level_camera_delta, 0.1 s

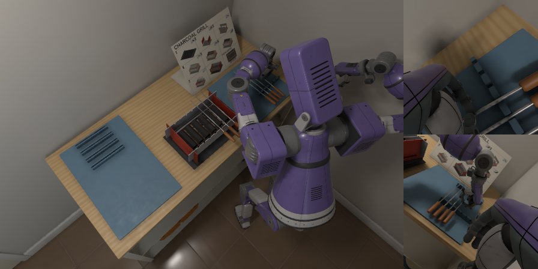R 629 970 771, 0 100 0, -76 0 65, 28, tips 15 25 124, 23 69 125, 6 68 125, -10 40 66. L 365 1180 965, -25 94 -24, -67 -34 -65, 0, tips 17 -38 106, 20 -52 108, 7 -44 64, -10 -41 57. Base. Camera 1222, 1 89 46, 100 -1 0

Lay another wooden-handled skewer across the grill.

R500500500500500500501t500500500i500500500m500500500r500500500 L497452496500500500500t501489494i501510493m500499498r500499499
